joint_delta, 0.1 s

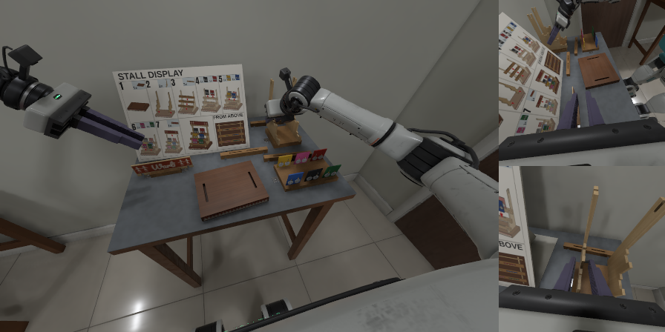R joints 68 40 -61 84 -138 66 41, 714 -260 883, 72 0 -70, 0 -100 0, 32. L joints 76 41 -51 68 -70 94 -62, 559 179 972, -1 -70 -71, -100 1 0, 19. Torso joints 269. Base. Head -14 46. Camera 148 -20 1239, 67 -17 -72, -25 -97 0

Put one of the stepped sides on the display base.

R495481495464484477498500 E499500
